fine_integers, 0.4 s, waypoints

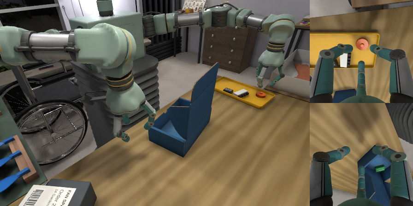R 474 -245 146, -6 13 -99, -34 93 14, 58, tips 0 -37 146, 32 18 147, -32 19 146. L 610 402 75, 0 0 -100, 91 42 0, 45, tips 0 31 147, 26 -15 147, -27 -15 146. Base. Camera 806 -463 485, -61 56 -56, 70 71 -5
47445,-24530,14578,5460,-30541,-2108,5838,0,-3721,14636,3208,1840,14713,-3226,1891,14638,61008,40152,7504,-16920,-26453,-30,4529,0,3082,14684,2637,-1541,14657,-2655,-1514,14631,0,0,0

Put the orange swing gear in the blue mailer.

47448,-24525,14580,5461,-30541,-2129,5854,0,-3722,14630,3173,1830,14706,-3234,1896,14631,61358,40157,1919,-16917,-26454,-28,4548,0,3157,14658,2609,-1565,14628,-2659,-1524,14602,1,-4,2
